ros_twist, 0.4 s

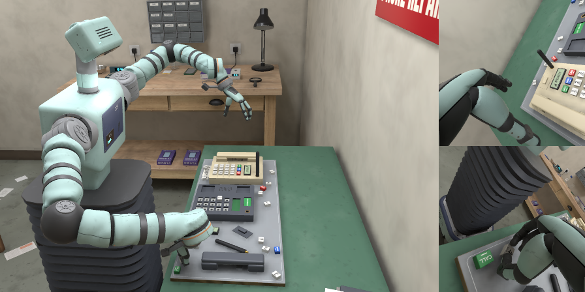R 373 -335 19, 0 0 -100, -47 88 0, 8, tips 14 24 90, 15 52 91, 6 37 60. L 492 252 216, 0 0 -100, -91 42 0, 81, tips 13 10 103, 18 -89 104, 3 -90 105. Base. Camera 578 -1141 756, -10 90 -43, 99 10 -3

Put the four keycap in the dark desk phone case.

right_twist: {linear: {x: -0.002, y: 0.001, z: 0.026}, angular: {x: 0.00, y: 0.00, z: 0.00}}
right_gripper: {position: 0.000}
right_thumb: {thumb_x: 0.000, thumb_y: 0.005, thumb_z: -0.001}
right_index: {index_x: 0.000, index_y: -0.005, index_z: 0.000}
right_middle: {middle_x: 0.000, middle_y: 0.000, middle_z: -0.010}
left_twist: {linear: {x: 0.000, y: 0.000, z: 0.000}, angular: {x: 0.00, y: 0.00, z: 0.00}}
left_gripper: {position: 0.081}
left_thumb: {thumb_x: 0.000, thumb_y: 0.000, thumb_z: 0.000}
left_index: {index_x: 0.000, index_y: 0.000, index_z: 0.000}
left_middle: {middle_x: 0.000, middle_y: 0.000, middle_z: 0.000}
cmd_vel: {linear: {x: 0.000, y: 0.000}, angular: {z: 0.000}}
